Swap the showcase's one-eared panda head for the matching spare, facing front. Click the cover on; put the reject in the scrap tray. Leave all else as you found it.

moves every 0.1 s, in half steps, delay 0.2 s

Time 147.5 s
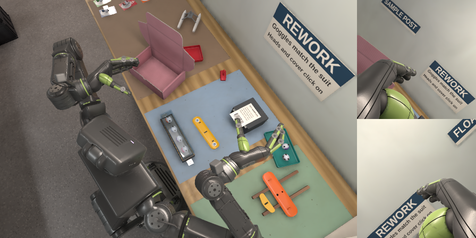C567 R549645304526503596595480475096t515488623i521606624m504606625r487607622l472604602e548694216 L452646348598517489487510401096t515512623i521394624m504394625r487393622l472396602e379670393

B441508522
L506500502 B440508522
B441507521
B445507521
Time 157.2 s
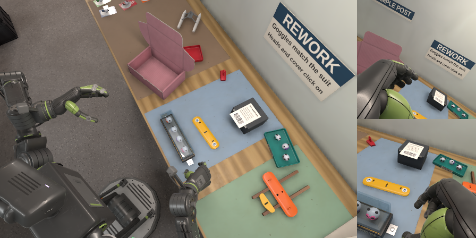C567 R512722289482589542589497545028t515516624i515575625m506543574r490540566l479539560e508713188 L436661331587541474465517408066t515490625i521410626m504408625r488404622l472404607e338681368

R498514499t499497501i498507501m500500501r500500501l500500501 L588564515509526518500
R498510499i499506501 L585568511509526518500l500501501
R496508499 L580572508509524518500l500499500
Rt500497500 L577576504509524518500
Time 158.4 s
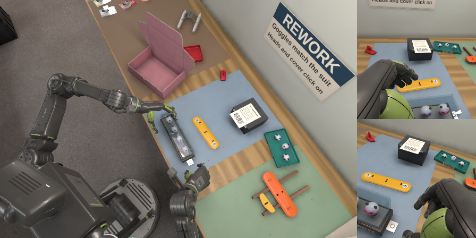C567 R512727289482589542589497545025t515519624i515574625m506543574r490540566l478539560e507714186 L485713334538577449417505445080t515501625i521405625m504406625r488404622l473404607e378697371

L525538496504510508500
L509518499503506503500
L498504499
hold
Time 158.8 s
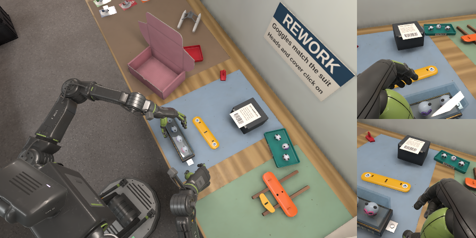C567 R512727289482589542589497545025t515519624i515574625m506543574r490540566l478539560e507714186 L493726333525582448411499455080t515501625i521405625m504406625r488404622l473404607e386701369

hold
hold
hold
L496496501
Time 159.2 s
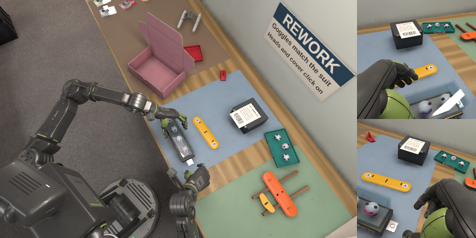C567 R512727289482589542589497545025t515519624i515574625m506543574r490540566l478539560e507714186 L493726333525582449411500455080t515501625i521405625m504406625r488404622l473404607e386701369

L494494500
hold
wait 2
L498516506
L501536511500498500500
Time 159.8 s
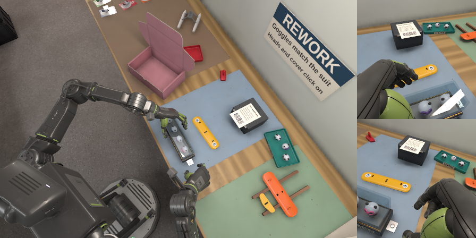C567 R512727289482589542589497545025t515519624i515574625m506543574r490540566l478539560e507714186 L492726333525582449411500455080t515501625i521405625m504406625r488404622l473404607e386701369

L500552513
L499556515499498497500
L499550510
L497536503
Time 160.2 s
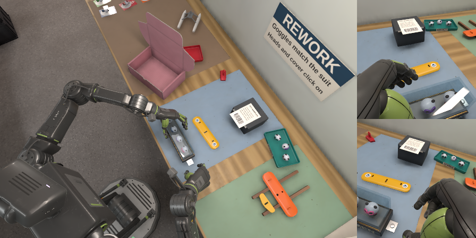C567 R512727289482589542589497545025t515519624i515574625m506543574r490540566l478539560e507714186 L493734336526582449411500454080t515501625i521405625m504406625r488404622l473404607e385707369

L497520497
hold
Ll498501501
Lt500496500i500505500m500505501r500505500l498498499
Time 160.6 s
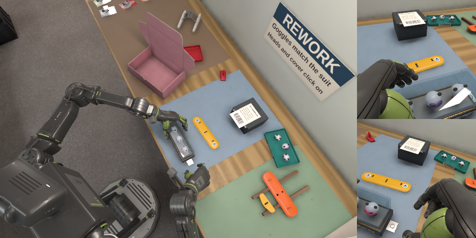C567 R512727289482589542589496545025t515519624i515574625m506543574r490540566l478539560e507714186 L493741337527582449411501454080t515501625i521405625m504406625r488404622l474403606e385709369

hold
L495504496t500496500i500505500m500505500r500505500l499499500
Lt500496500i500505500m500505500r500505500
Lt500496500i500505500m500505500r500505500
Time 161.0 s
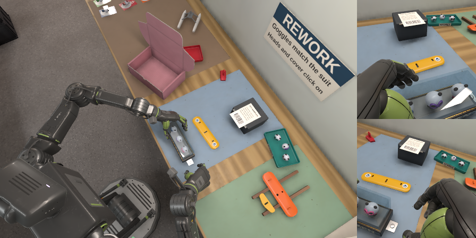C567 R512727289482589542589497545025t515519624i515574625m506543574r490540566l478539560e507714186 L494741337527582450411501454072t515497625i521410625m504411626r488409622l473402605e385709369

Lt500496500i500505500m500505500r500505500l499499500
Lt500496500i500505500m500505500r500505500l499498499
Lt500496500i500505500m500505500r500505500
Lt500496500i500505500m500502500r500505500
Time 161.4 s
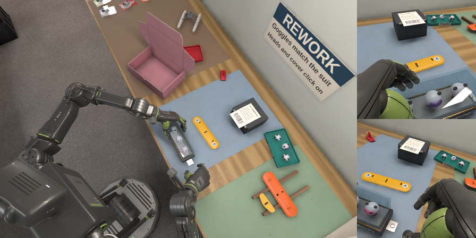C567 R512727289482589542589497545025t515519624i515574625m506543574r490540566l478539560e507714186 L493741337527582450411501454062t515493625i521416625m504416625r488415622l473399604e385709369

Lt500501500i500499500m500499500r500505500
Lt500486499i500507499m500504499r500502500l499501501
Lt502469495i499516498m500510498r500503500l499502501
Lt503457489i499523496m500513497r500506499
Lt503459489
Lt503458488i500525495m500515497l499500500
hold
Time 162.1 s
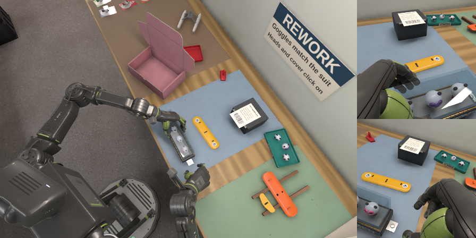C567 R512727289482589542589497545025t515519624i515574625m506543574r490540566l478539560e507714186 L493741337527582450411501454054t515488625i521419625m504418625r488418621l473400605e385709369

hold
L496488499l500499500
L496474499
L496450499
L494424500l500503502
L482418504
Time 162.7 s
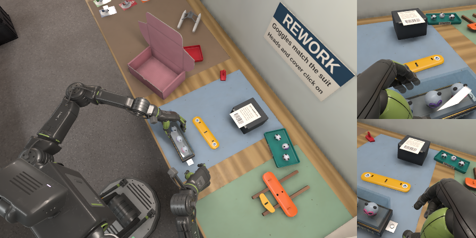C567 R512727289482589542589497545025t515519624i515574625m506543574r490540566l478539560e507714186 L494737337527582449411500454054t516489625i521419625m504419625r487419621l473400605e385707369

R496498501 L470414515
R491500516 L443438532e451468513
R480504534 L417470546e419488521
R465506560 L402486554500500500500
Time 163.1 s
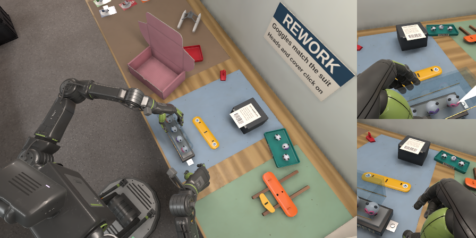C567 R511727290482589542589497545025t515519624i515574625m506543574r490540566l478539560e507714188 L487721340527582449411500454054t515489625i521419625m504419625r487419621l473402606e379699371

R454508580 L399490555
R451510589 L400494553
R451510589 L403492550
R451508585 L406492547
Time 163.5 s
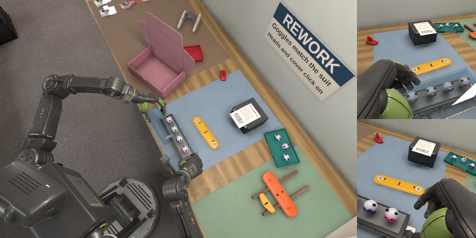C567 R502729308482589542589497545025t515519624i515574625m506543574r490540566l478539560e512719208 L463719353527582449412501453054t515489625i521419625m504419625r487419621l473402606e358701374

R454508580 L413492545
R465506560501500498500e494500574 L434494533
R477504537 L458496520
R491500516 L480496508
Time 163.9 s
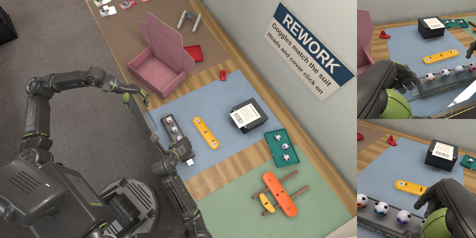C567 R494731323482589541589497545025t515519624i515574625m506543574r490540566l478539560e512720229 L448718361527582449411501454054t515489625i521419625m504419625r487419621l473402606e341704373

hold
hold
L501498496
hold
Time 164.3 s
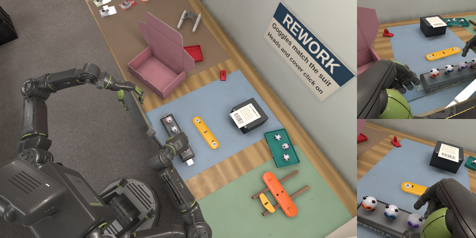C567 R493732326483589542589496545025t515519624i515574625m506543574r490540566l478539560e512720231 L446718363527582449411500454054t515489625i521419625m504419625r487419621l473402606e339704373

hold
L499498496
R499498496
hold
R499498496
hold
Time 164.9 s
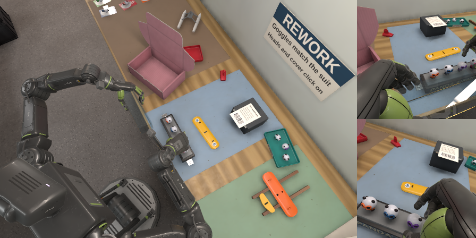C567 R493732325483589542589496545025t515519624i515574625m506543574r490540566l478539560e512720231 L445718362527582449411500454054t515489625i521419625m504419625r487419621l473402606e339704373

hold
R508512501
R518528504
R522540505
R520542504502502501500
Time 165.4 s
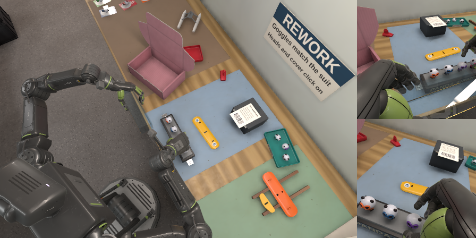C567 R495735326482589541589496545025t515519624i515574625m506543574r490540566l478539560e512722230 L445718363527582449411500454054t515489625i521419625m504419625r487419621l473402606e339704373

R510540501
R503532499500500500500
R499516497
hold
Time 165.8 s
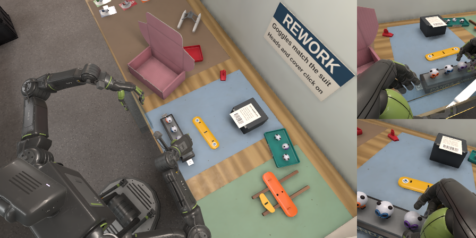C567 R497743327482589542589497545025t515519624i515574625m506543574r490540566l478539560e511727228 L446718362527582449411500454054t515489625i521419625m504419625r487419621l473402606e339704373

L499498497
hold
Rt500506500i500495500
hold
Ri500495500
Rt500504500i500495500
